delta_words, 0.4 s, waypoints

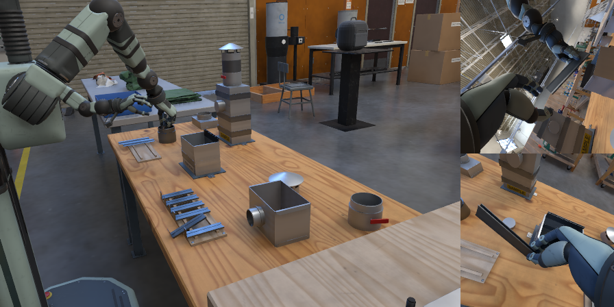R -269 344 1303, -39 87 32, 92 33 21, 0, tips 13 33 105, 21 44 106, 6 46 105, -8 35 48. L -352 315 1430, 88 46 8, -45 80 39, 37, tips 12 -15 104, 20 -63 106, 5 -64 106, -9 -34 54. Base. Camera 521, -1 34 94, 100 4 0

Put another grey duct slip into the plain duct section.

R right 66 near 56 tipnear 5 ccw 8 tipright 15t502515494i497491496m499494497r500501499 L right 3 down 1 away 1 tipaway 0 close 1t500500500i501500500m500500500r500500501 B500500500
